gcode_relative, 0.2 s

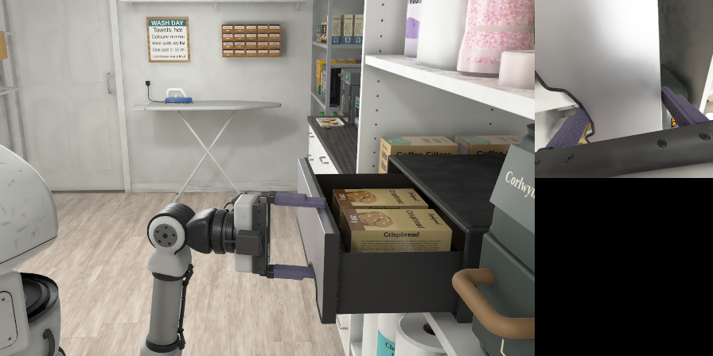R 653 -115 81, 55 -84 -1, 1 -1 100, 102. Camera 82 -555 386, 70 66 -28, 69 -73 0

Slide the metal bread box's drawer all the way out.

G91 G1 X-4.3 Y4.0 Z0.0 A0.0 B0.0 C0.0 S96.0
